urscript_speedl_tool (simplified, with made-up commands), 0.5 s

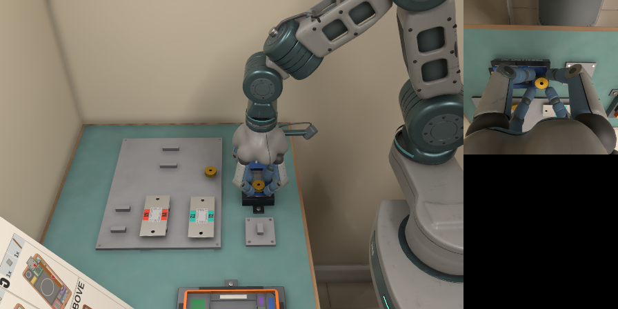R 52 705 679, 0 100 0, -69 0 -72, 35, tips 0 -27 157, 27 0 158, 0 27 157, -27 0 158. Base. Camera 761, 0 68 74, 100 1 0

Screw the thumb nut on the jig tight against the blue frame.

speedl(in_tool([0.001, -0.001, 0.000, 0.00, 0.01, -2.06]), a=5)
rq_move(199)
set_thumb([0.000, 0.000, 0.000])
set_index([0.000, 0.000, 0.000])
set_middle([0.000, 0.000, 0.000])
set_ring([0.000, 0.000, 0.000])
set_base([0.000, 0.000, 0.000])
